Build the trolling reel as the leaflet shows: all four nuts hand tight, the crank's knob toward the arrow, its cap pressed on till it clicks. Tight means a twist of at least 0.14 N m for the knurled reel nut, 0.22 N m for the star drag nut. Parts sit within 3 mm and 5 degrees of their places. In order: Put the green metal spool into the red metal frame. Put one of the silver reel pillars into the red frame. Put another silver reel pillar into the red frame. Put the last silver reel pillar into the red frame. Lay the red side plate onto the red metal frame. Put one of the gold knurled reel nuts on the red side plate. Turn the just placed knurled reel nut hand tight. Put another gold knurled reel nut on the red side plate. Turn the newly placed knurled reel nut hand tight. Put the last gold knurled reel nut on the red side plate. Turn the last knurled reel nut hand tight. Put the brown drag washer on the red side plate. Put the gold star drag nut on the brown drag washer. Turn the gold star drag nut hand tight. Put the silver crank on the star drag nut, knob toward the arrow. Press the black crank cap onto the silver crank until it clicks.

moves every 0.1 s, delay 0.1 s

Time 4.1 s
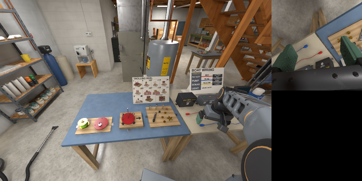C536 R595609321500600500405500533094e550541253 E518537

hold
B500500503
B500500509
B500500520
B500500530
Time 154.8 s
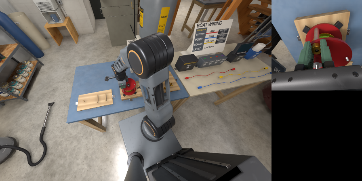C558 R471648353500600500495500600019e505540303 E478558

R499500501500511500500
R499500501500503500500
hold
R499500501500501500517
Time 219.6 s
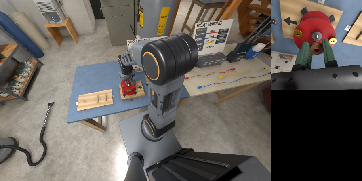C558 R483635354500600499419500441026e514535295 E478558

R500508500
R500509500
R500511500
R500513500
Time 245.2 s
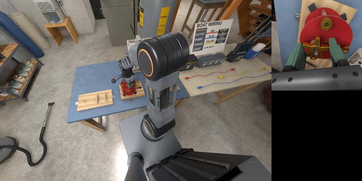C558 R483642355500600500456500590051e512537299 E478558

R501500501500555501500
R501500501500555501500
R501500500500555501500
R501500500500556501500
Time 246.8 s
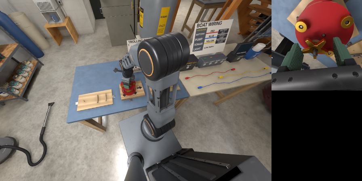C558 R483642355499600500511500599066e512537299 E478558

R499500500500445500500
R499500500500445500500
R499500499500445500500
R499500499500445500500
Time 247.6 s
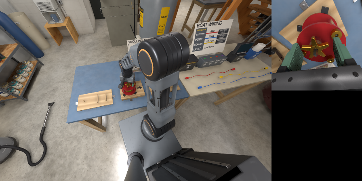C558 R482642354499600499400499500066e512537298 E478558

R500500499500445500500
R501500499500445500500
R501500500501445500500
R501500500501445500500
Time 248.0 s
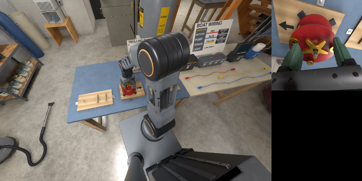C558 R482642354499600499432499426066e512537298 E478558

R501500499500449500460
R501500500500468500460
R500500500500489500460
hold
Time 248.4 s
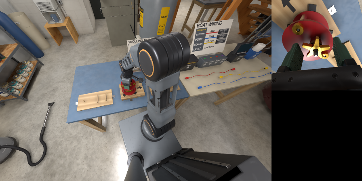C558 R483642354499600499476499403066e512537298 E478558

hold
R500500500500500500460
R500500500500500500460
R500500500500500500490
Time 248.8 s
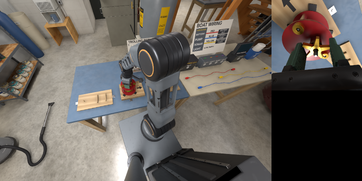C558 R483642354500600499476499403051e512537298 E478558

R500500500500504500490
R500500500500523500490
R499500500500544500500
R499500500500553500500
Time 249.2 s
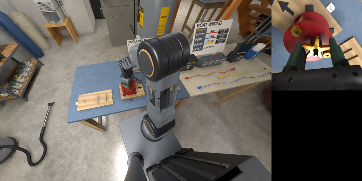C558 R483642354499600500444499417051e512537298 E478558

R499500501500554500500
R499500501499555500500
R499500501499555500500
R500500501499555500500
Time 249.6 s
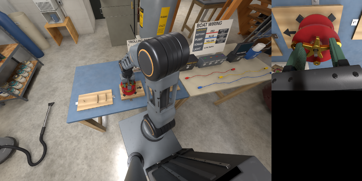C558 R482642354499600500401499485051e512537299 E478558

R500500501499555500500
R500500501499554500500
R500500501499554500500
R500500501499555500500
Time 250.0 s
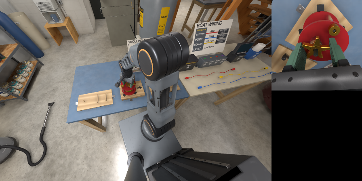C558 R482643355500600500422500563051e512537299 E478558

R501500501499555500500
R501500501499555500500
R501500501499555500500
R501500501499555501500
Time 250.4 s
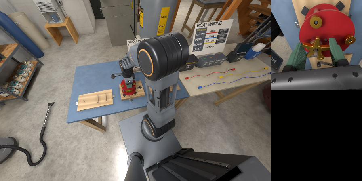C558 R483643355500600500495500600051e512537299 E478558

R501500500499551501500
R501500500499532501500
hold
hold
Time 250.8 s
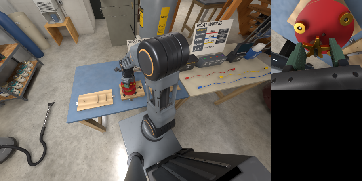C558 R483643355500600500541500591051e512537299 E478558

hold
R500500501499502501516
hold
hold
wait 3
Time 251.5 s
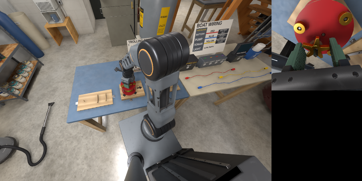C558 R483643355499600500542501591062e512537299 E478558

hold
R500500499500500500500
R500495500
R500486500
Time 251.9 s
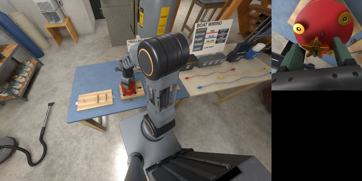C558 R483642355499600499543501591067e512537298 E478558

R502477501500499500500
R505470502500498500500
R519474508500488500500
R540488516500473500500
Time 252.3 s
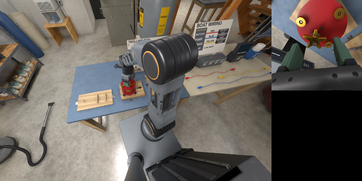C558 R485632356499600499539501592067e516535292 E478558

R553505522500462499471
R554520522500458499500
R552530521500457500500
R550534520500458500500
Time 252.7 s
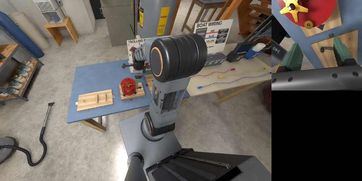C558 R507636364499600499483501599067e520536300 E478558

R549536519501458499500
R549538519501457499500
R549538519500458500500
R547536519500459500500
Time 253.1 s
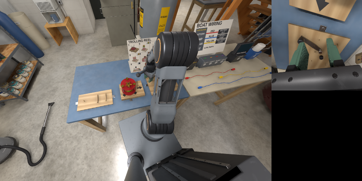C558 R529651372499600499428500569038e527543315 E478558

R540531516501465500500
R528522511501475499500
R515513506501486499500
hold
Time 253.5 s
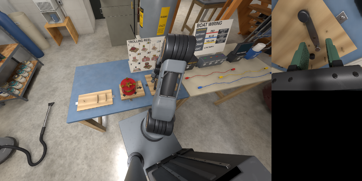C558 R544663378499600499405500530038e533550324 E478558

R501501500500499500500
R500500500
hold
R500504500
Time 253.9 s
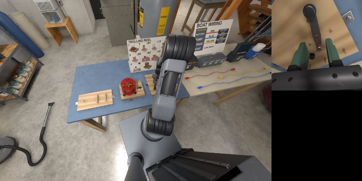C558 R544663378499600499404500528038e533550325 E478558

R500509500
R500515500
R500521499
R500522499
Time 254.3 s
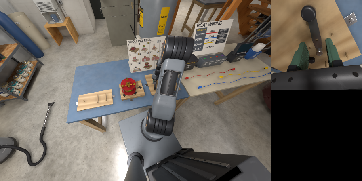C558 R544670378499600499404500528038e534553328 E478558

R500518499
R500511500
hold
hold
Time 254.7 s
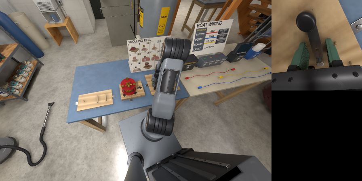C558 R544675378499600499404500528038e535556331 E478558

R500500500500500500462
hold
hold
hold
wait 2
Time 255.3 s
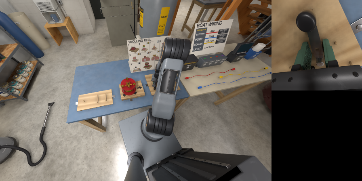C558 R544675378499600499404500528022e535556331 E478558

hold
hold
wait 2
R499492500
R497482499500498500500
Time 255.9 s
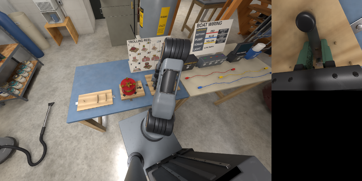C558 R544674378499600499404500528021e535555330 E478558

R487471495500486500500
R474464490500472500500
R465461487500462500500
R461461484500458500500
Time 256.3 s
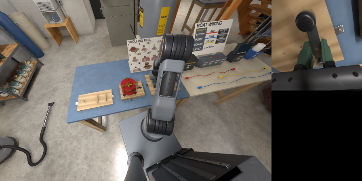C558 R534659374500600500400500491021e528546320 E478558

R459460483500456500500
R458460483499455500500
R457462484499455500500
R456466483499455501500
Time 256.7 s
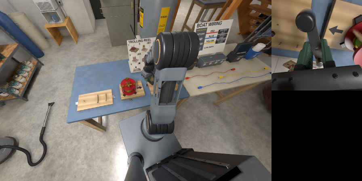C558 R516642367501600500428501431021e521538303 E478558

R453474481499455501500
R449483480499455500500
R447492480499457500500
R450499481499460501500
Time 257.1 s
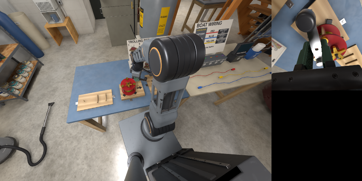C558 R494634359501600500487500401021e517535295 E478558

R463501485500470501500
R477501490500481501500
R489501495500490501500
hold
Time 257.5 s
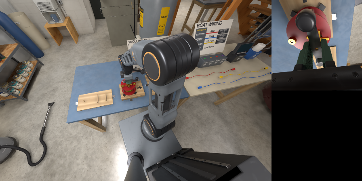C558 R483634354500600500519500402021e514535294 E478558

hold
hold
R500502500
R500505500
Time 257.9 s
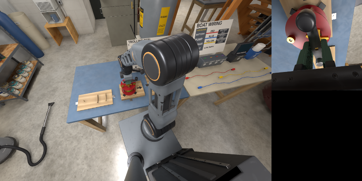C558 R483635354500600500520500402021e514535294 E478558

R500507500
R500507500
R500508500
R500508500
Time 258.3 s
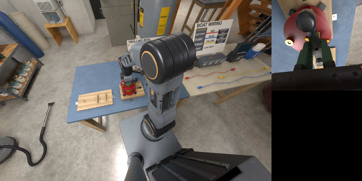C558 R483638354500600500520500402021e513536296 E478558

R500508500
R500507500
R500505500
hold
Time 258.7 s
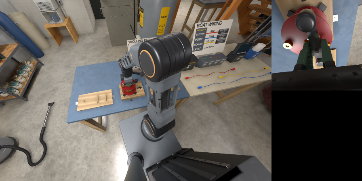C558 R483640354500600500520500402021e512536297 E478558

hold
R500503500500499500517
hold
R500503500500500500500
hold
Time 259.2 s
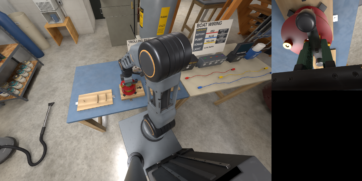C558 R482640355500600500520500402026e512536297 E478558

hold
R501502498
R501498498
R501490498
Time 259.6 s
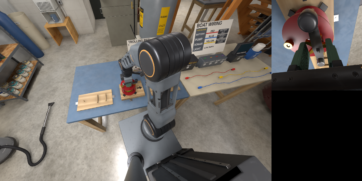C558 R483640354500600500520500402038e513536297 E478558

R502479501
R505470503
R516472510500501500500
R534482519
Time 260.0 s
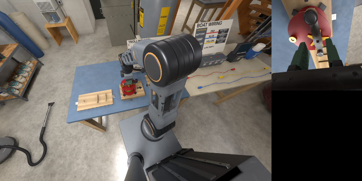C558 R486629356500600500520500402038e516535292 E478558

R547492527500502500500
R551500528
R550509527500501499497
R549519526500502499500
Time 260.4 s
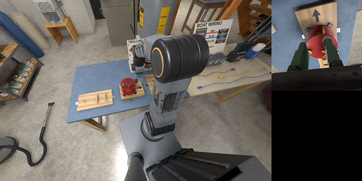C558 R507629367500600500518500402038e520535297 E478558

R547526526
R544531524500501499500
R543534523500502499500
R542535523
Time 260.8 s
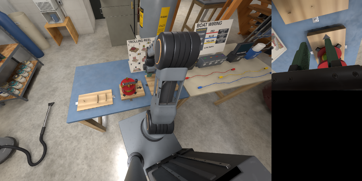C558 R527641378500600499515499401035e525541311 E478558

R542535523501502500500
R543535523
R542534522500501499500
R540533522500502499500
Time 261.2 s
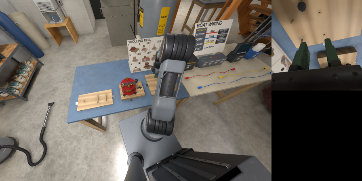C558 R546656387500600499513499401035e533551326 E478558

R533528518
R523520512
R513511507
hold
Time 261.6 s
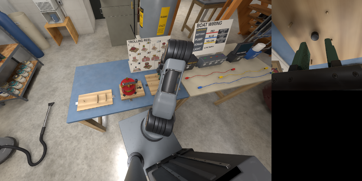C558 R556665393500600499511499401035e539559333 E478558

R501501501
hold
hold
R499505500
R499510500
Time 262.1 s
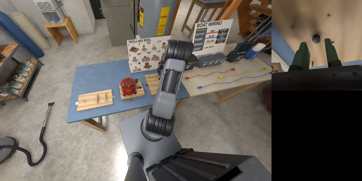C558 R557665393500600500511500401035e540560333 E478558

R499516501
R499519501
R500517500
R500512500
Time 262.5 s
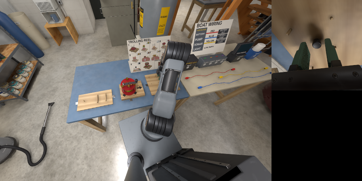C558 R556672394500600499511499401035e540564337 E478558

R500506500
hold
hold
R500499500500500500465
hold
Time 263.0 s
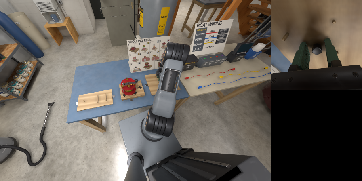C558 R556675394500600500511499401035e540564337 E478558

hold
hold
hold
hold
hold
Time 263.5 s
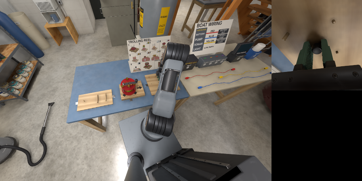C558 R556674394500600500511500401019e540564337 E478558

hold
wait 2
R499491499
R496481497
R482472490
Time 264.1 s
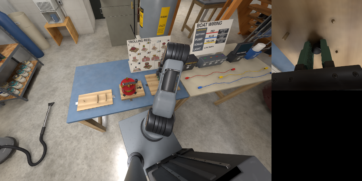C558 R556672393500600500511500401019e540562335 E478558

R468467483500499500500
R459464478500498500500
R457464476
R456464476499498501500
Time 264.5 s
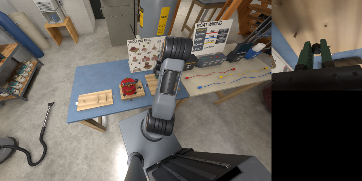C558 R542657386501600500513500401019e530548323 E478558

R456464476
R456463476500499500500
R456463476500498500500
R455465476
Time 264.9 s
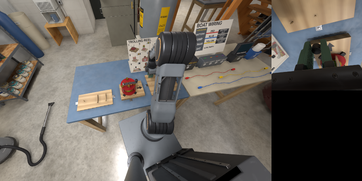C558 R522641376501600501515501401019e522539307 E478558

R453469475499498501500
R450478473
R448487472499498500500
R448498472
